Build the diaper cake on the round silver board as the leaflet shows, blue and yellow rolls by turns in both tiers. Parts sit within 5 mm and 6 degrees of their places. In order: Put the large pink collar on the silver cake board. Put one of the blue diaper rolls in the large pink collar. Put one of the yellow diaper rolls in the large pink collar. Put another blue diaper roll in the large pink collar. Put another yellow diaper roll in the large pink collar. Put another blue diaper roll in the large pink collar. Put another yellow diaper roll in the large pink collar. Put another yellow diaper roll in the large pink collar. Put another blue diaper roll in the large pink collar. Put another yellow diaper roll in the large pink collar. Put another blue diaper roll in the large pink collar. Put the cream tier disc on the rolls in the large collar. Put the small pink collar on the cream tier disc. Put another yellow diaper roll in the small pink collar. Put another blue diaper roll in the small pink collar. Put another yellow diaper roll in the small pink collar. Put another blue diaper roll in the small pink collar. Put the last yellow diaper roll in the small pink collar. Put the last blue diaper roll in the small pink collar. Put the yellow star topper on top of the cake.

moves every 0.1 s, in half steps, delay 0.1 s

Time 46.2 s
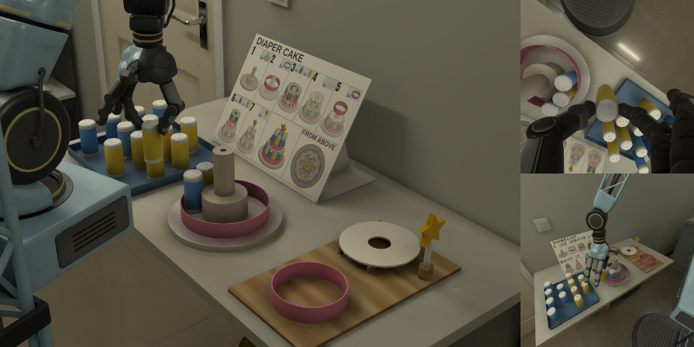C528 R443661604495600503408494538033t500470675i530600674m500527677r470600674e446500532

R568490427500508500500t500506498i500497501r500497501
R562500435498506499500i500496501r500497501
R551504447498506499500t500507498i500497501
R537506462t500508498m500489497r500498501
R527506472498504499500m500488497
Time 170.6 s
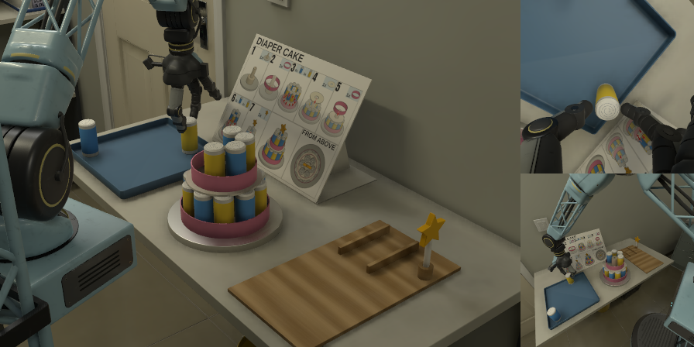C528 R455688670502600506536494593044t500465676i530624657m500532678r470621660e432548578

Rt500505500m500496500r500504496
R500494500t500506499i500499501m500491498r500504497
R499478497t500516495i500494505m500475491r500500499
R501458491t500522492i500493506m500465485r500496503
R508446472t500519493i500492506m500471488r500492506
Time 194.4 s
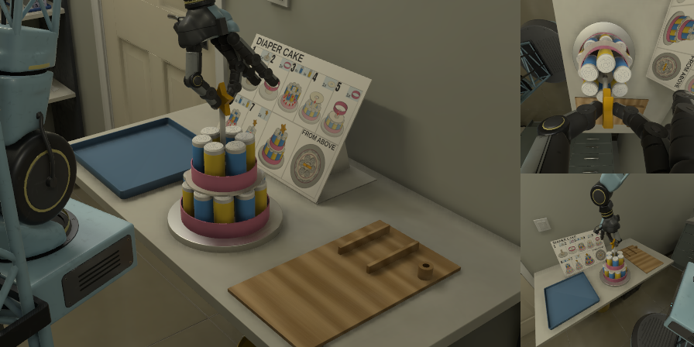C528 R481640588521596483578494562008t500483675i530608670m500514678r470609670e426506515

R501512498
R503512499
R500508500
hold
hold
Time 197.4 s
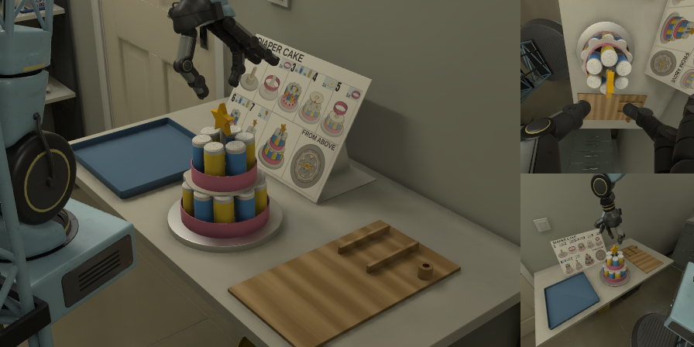C528 R479630585521596484578493562055t500459676i530622659m500538678r470621660e422504507

R480452471t500488500i500502498m500512500r500503497
R487464480t500488500m500512500
R491474485t500487500m500511500
R495486492t500487500i500503497m500511500r500503497
Rt500487500m500511500
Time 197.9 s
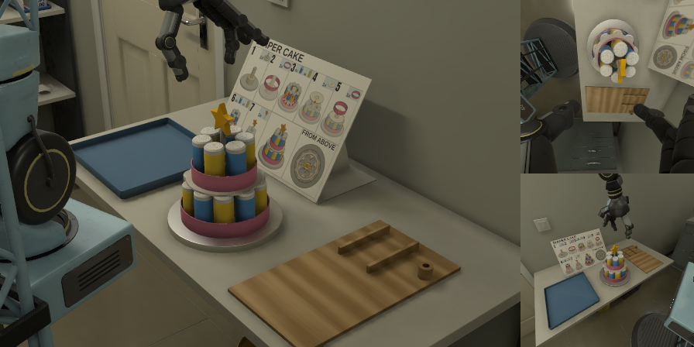C528 R474618578522596483578493562090t500442676i530623659m500556678r470620661e415502495

Rt500487500m500512500r500503497
Rt500488500m500512500r500503497
Rt500488500m500512500r500503497
Rt500489500m500511500r500503497
Rt500488500m500511500
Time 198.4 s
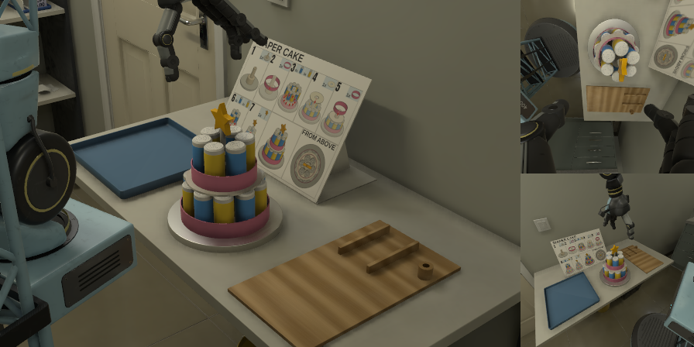C528 R474617578521596483578494562130t500423676i530623659m500575678r470617664e415502495

Rt500488500m500511500r500505496
Rt500494501m500510500
Rt500496501
Rt500496499m500502500r500505496
Rt500497499r500504496
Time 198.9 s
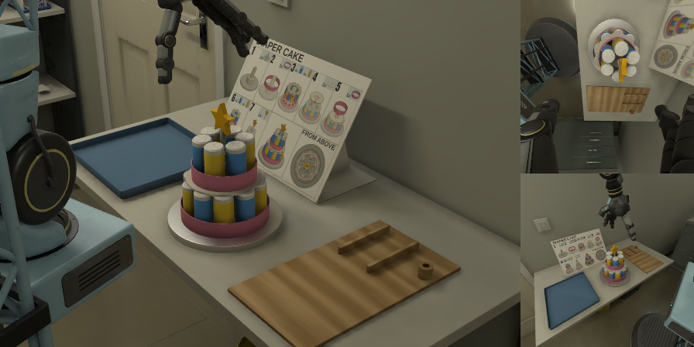C528 R474617578521596483578494562152t500410677i530623659m500591678r470620661e415502495

hold
Rr500504496
Rr500503497
hold
hold
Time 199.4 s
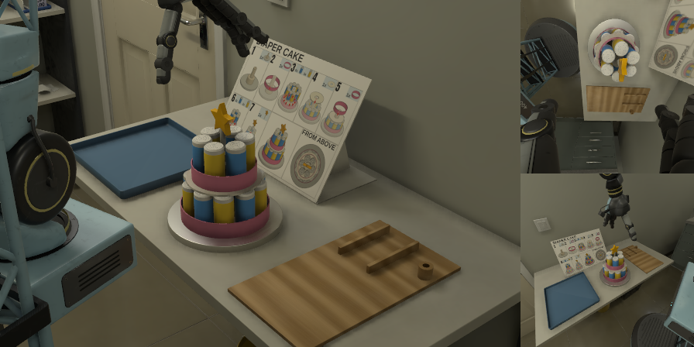C528 R474617578521596483578494562152t500408676i530623659m500590678r470621661e415502495

Rr500503497
hold
Rr500503497
Rr500503497
Rr500506494
done
